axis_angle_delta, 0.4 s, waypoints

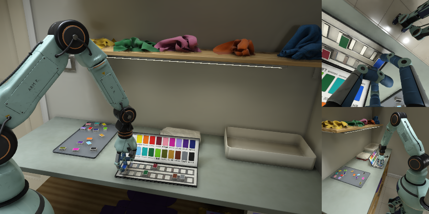R 327 -268 860, 0 0 -100, -8 100 0, 34, tips 0 28 102, 20 11 146, -21 10 147. Base. Camera -494 -592 1476, 91 20 -36, 22 -98 2

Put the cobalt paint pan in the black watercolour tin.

position: 0.1 0.1 -1.6; rotation: -0.19 -0.17 0.97 1.8; gripper: 1.8; thumb: 0.0 0.0 0.0; index: -1.0 -0.1 -0.4; middle: 1.0 -0.1 -0.3
base: 0.0 0.0 0.0
